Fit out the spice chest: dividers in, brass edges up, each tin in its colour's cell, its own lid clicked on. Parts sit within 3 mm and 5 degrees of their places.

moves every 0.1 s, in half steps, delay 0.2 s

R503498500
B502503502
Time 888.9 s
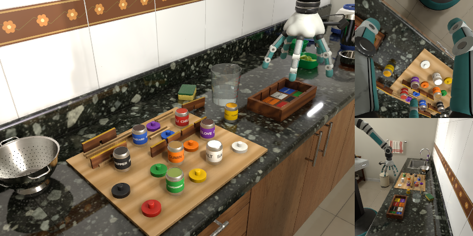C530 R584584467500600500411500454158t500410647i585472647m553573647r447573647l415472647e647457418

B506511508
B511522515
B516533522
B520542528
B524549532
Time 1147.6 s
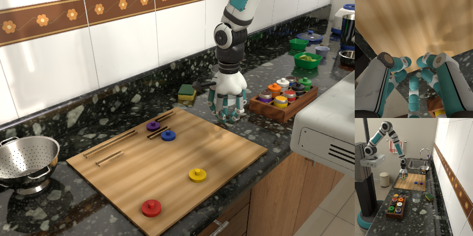C530 R530623457501600501558499582026t500479647i520494646m513517647r488517646l480493646e561469422

R421508399
R420508400
R421510398
R421510399
R421510399
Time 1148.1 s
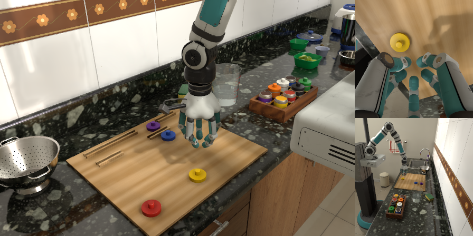C530 R510625432501600501558499582026t500479647i520494646m513517647r488517646l480493646e551471410

R421512402499500503500
R425512406
R437514419
R451514436
R468512458
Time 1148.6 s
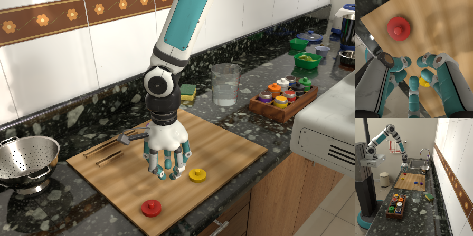C530 R487629402500600501558499582026t500479647i520494646m513517647r488517646l480493646e537479392

R483510477
R495506491
hold
R503496501
hold
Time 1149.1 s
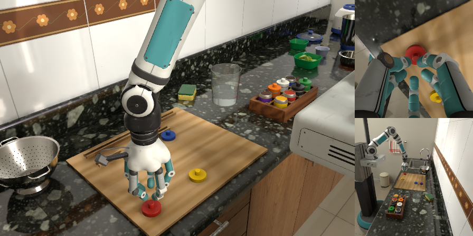C530 R480632394500600501558499582026t500479647i520494646m513517647r488517646l480493646e533482389

hold
hold
R504498503
hold
hold
hold
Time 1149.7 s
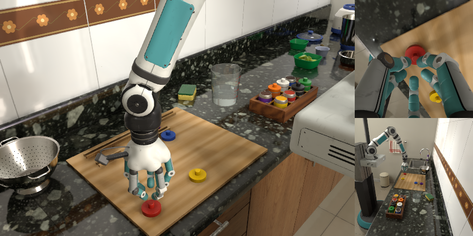C530 R480632394500600501558500582026t500479647i520494646m513517647r488517646l480493646e534482389

R502512503
R502528503
R502538503
R501540502
R503532501
R503518501
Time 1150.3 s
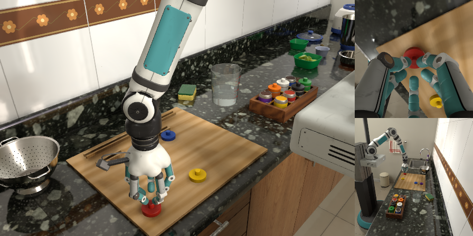C530 R480637395500600500558500582026t500479647i520494646m513517647r488517646l480493646e531486390

R503506501
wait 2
Rt500502500i499500500m499499500r500499500l501501500
R503500498t500505500i496501500m497496500r502497500l504502500
hold
Rt500505500i496501500m497496500r503497500l505501500
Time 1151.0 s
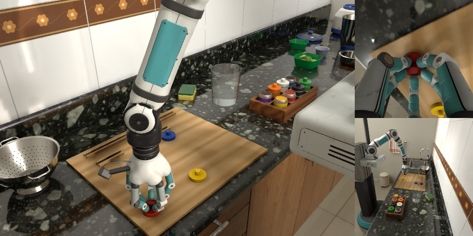C530 R480642395500600501558500582026t500480647i520494646m512517647r488517646l480493646e528490390

Rt500505500i496501500m497496500r503496500l505501500
R503496501t500505500i496501500m497496500l505501500
R503488501t500501500i496502500m499499500r503496500l505502500
R504478503t500499499i495502500r503496500
R509468509t500505498i496501498m496494497r502497498l504502498
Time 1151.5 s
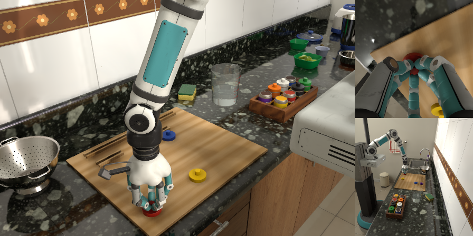C530 R480642395500600501558500582013t500487647i515495647m509512648r491512647l487496647e529489390

R519462517t500511494i488504492m491487491r507490492l512504492
R537464534t500516491i480507486m486481485r512483486l520507485
R555468554i482506487m487482486r511484487l519506486
R569470571t500514492i483506488r511485488l518506488
R580472583t500511494i486505491m489485490r509488491l515504491
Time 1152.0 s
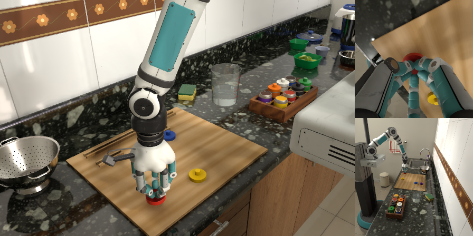C530 R484635399500600501558500582010t500488646i513496646m508511647r492511646l489496646e533483392

R588476589
R590478592t500512494i485505491m489484489r509487491l516505490
R590480592t500514492i483506489m487482487r510485489l518506488
R590480592t500516490i481507487m486481484r512484487l520506486
R591482594i480507486m485480483r512483486l521507485
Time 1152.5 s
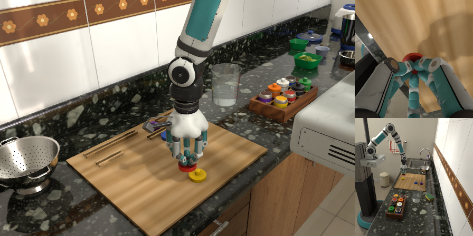C530 R505628422499600500558500582010t500488646i513496646m508511647r492511646l489496646e546473406

R593484593t500516490
R591484594
R591484594
R591484594
R591486594
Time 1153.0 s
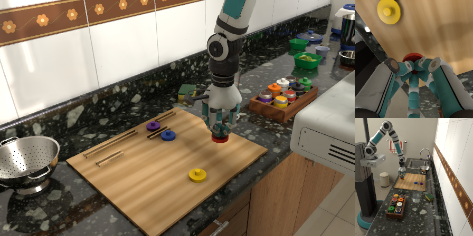C530 R532623450499600500558501582009t500488646i512496646m508511647r492511646l489497646e565467422

R591488594
R589488595
R589488595i481507487
R591488594
R591490594
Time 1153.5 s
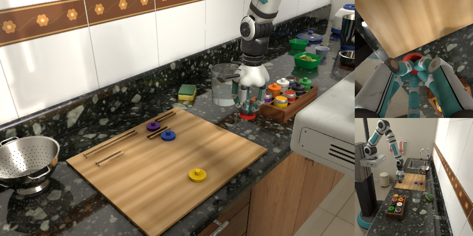C530 R555620473499600500558501582009t500488646i512496646m508511647r492511646l489497646e578467431

R589490595
R589490595
R591490594
R589494590
R584496586i484507489m487481485r511485489l518506488
